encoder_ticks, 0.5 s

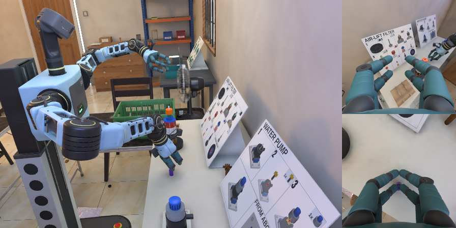R joints 96 57 -111 117 71 -56 128, 484 -176 845, 33 17 -93, 46 -89 0, 0, tips 19 -7 131, 19 8 131, -19 8 131, -19 -10 131. L joints 54 96 -37 122 -54 40 -115, 489 250 1137, 64 -64 -41, -71 -71 0, 26, tips 18 21 131, 19 -21 131, -19 -21 131, -19 21 131. Torso joints 643. Base. Camera 450 -1060 1451, 4 91 -40, 100 -7 -7
3136,2702,780,3383,2856,1413,3509,0,19,-7,131,19,8,131,-19,8,131,-19,-10,131,2661,3144,1630,3438,1428,2505,742,26,18,21,131,19,-21,131,-19,-21,131,-19,21,131,643,0,0,2048

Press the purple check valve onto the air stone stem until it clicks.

3137,2703,780,3384,2855,1412,3510,0,19,-4,129,19,3,129,-19,3,129,-19,-5,128,2661,3143,1630,3438,1428,2505,743,26,18,21,131,19,-20,131,-19,-21,132,-19,21,132,643,0,0,2048
